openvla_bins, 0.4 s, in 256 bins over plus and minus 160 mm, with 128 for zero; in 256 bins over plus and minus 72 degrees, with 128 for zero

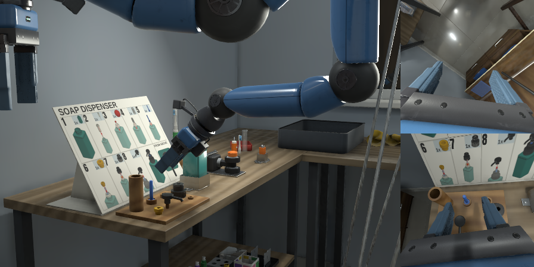R -86 78 1238, -64 68 36, 36 -15 92, 56. L -260 -50 669, 0 99 15, 2 15 -99, 94. Base. Camera 386, 0 -99 -15

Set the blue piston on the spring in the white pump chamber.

127 132 124 128 127 128 152 128 128 128 128 128 128 255 128 128 128
